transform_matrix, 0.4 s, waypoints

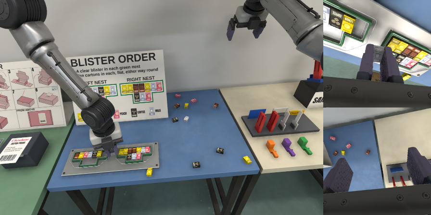R 269 -135 324, 37 0 -93, 0 -100 0, 94. L -28 393 55, 0 0 -100, 27 -96 0, 15. Base. Camera -456 207 576, 78 0 -63, -6 -100 -6
right matrix: 0.927 0.001 0.374 0.269 0.002 -1.000 -0.002 -0.135 0.374 0.002 -0.927 0.324; gripper: 0.094
left matrix: 0.962 0.273 -0.003 -0.028 0.273 -0.962 0.000 0.393 -0.003 -0.001 -1.000 0.055; gripper: 0.015
base: 0.000 0.000 0.000

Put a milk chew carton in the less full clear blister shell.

left matrix: 1.000 0.021 -0.004 -0.014 0.021 -1.000 0.001 0.431 -0.004 -0.001 -1.000 0.047; gripper: 0.010
